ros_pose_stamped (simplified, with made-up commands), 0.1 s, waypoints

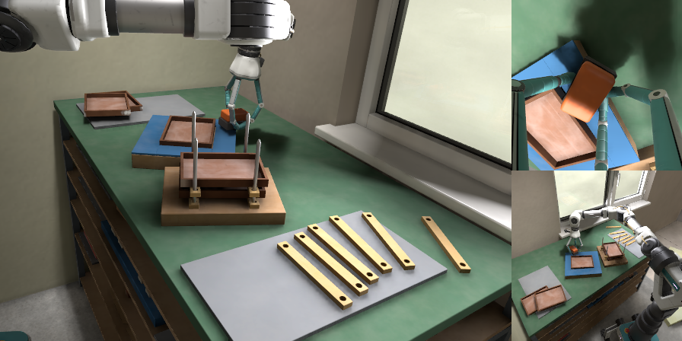R 421 -638 860, 6 9 -99, -91 -41 -9, 36, tips 0 -42 199, 5 15 194, -4 15 194. Base. Camera -731 -481 1290, 88 -17 -44, -15 -98 8
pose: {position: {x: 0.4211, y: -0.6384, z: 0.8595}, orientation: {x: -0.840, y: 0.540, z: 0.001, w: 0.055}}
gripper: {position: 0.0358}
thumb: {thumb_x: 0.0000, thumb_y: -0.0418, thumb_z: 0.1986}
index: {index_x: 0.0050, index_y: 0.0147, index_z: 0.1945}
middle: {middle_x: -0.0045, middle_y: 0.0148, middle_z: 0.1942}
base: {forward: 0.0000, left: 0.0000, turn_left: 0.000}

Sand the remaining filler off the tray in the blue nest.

pose: {position: {x: 0.4421, y: -0.6395, z: 0.8590}, orientation: {x: -0.839, y: 0.541, z: 0.002, w: 0.055}}
gripper: {position: 0.0217}
thumb: {thumb_x: 0.0000, thumb_y: -0.0078, thumb_z: 0.1904}
index: {index_x: -0.0095, index_y: -0.0052, index_z: 0.1858}
middle: {middle_x: 0.0092, middle_y: -0.0052, middle_z: 0.1854}
